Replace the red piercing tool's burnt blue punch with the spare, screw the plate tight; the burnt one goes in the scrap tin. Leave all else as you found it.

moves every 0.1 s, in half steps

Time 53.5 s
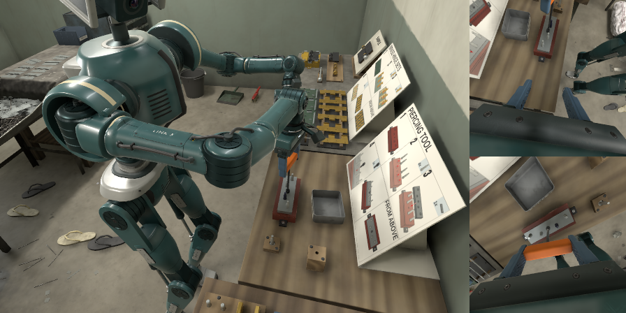C538 R531643421501600500447501415079e491583357 L537645475485582445403500526062e486613549

R502500501500614500500
R502498501500612500500
R500500500500594500500
R500502500498568499500
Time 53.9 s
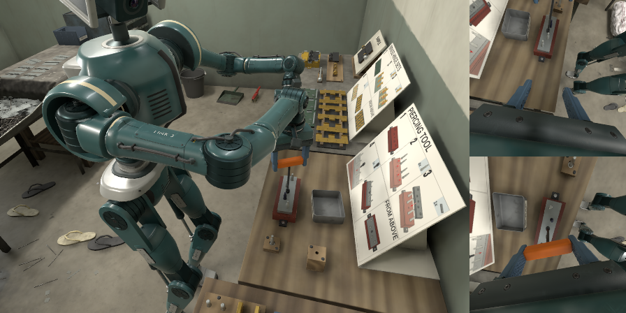C538 R531643421501600499401500486079e491584358 L537645475485582445403500526062e486613549

R500504500498538499500
R500508500
R500512500
R500510500
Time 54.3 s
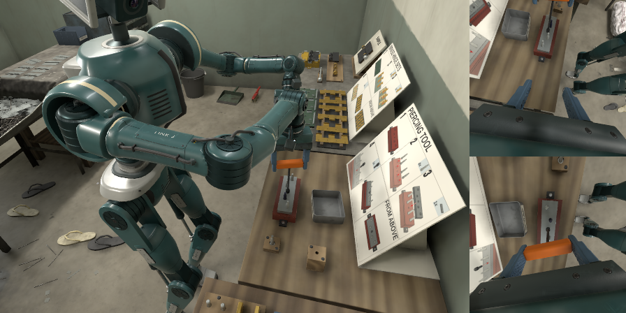C538 R531645421501600499400501496079e491585358 L537645475485582445403500526062e486613549

R500506500
hold
hold
R500502500500476500500
R500502500502446501500
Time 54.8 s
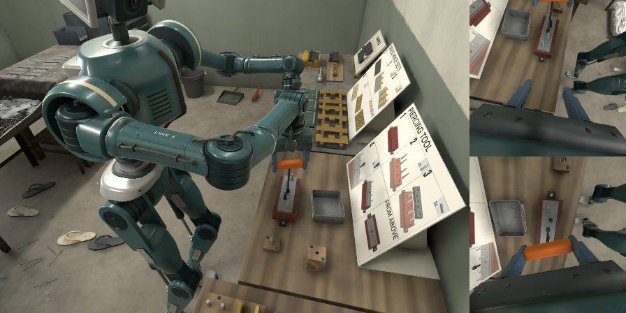C538 R531646421501600499401501489079e491585358 L537645475485582445403500526062e486613549

R498502499502420501500
R497502500500400500500
R497502500500390500500
R500502500500390503500
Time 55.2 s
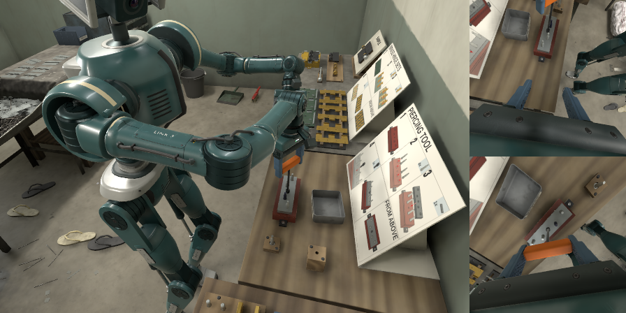C538 R531646421502600500431501427079e490584357 L537645475485582445403500526062e486613549

R500502500500390503500
R498502499499390502500
R498502499500390500500
R498502499502392501500
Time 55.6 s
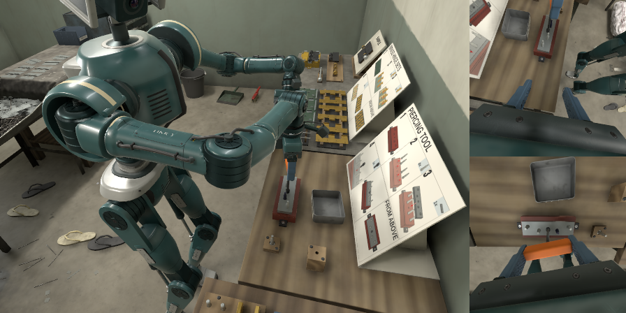C538 R531645421501600500498500400079e490583357 L537645475485582445403500526062e486613549

R500502500500390503500
R500502500500390503500
R500500500500390503500
R500500500499392502500
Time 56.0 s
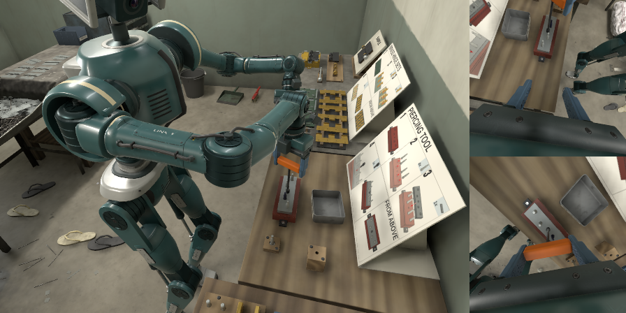C538 R531645421499600501579501439079e491582358 L537645475485582445403500526062e486613549

R500502500500390500500
R500502500500390503500
R501502498500390503500
R500502500500392503500
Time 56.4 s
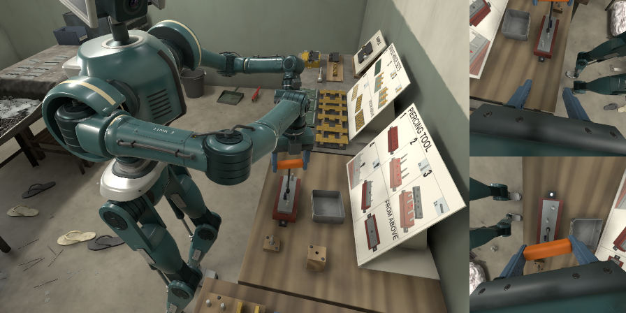C538 R531645421499600500600501508079e491582358 L537645475485582445403500526062e486613549

R500502500500392500500
R500502500500392500500
R500502500500390503500
R502502501500390503500
